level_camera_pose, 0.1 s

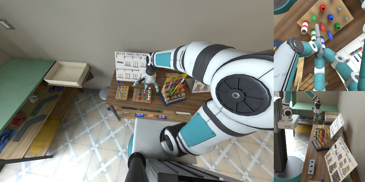R 72 587 405, -8 100 2, 22 0 98, 7, tips 0 -11 146, 89 -29 145, 7 10 145, -7 10 146, -94 -30 143. Base. Camera 844, 0 86 51, 100 0 0
R518647351492600502522500598007t500500500i500500500m500500500r500500500l500500500 B500500500

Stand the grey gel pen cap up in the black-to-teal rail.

R532642348493600503536500593000t500508495m495494496r504493495l502501501
